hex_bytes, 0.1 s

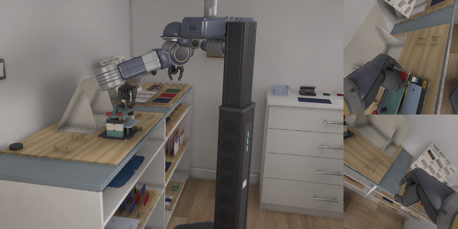R 26 356 2044, 1 100 0, -98 1 20, 17, tips 15 25 124, 15 69 125, 6 43 74, -10 40 66, -22 39 60. L -201 431 1701, 0 100 0, 55 0 -84, 18, tips 15 -24 124, 15 -71 126, 7 -44 74, -10 -40 66, -21 -39 60. Base. Camera 569, 0 27 96, 100 -1 0

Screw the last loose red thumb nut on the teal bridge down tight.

800800800800800800D438008008008008008008008008008008008008008008007F7801802800800800D788037C87FF7FB848801800800800800800800800800800800800800
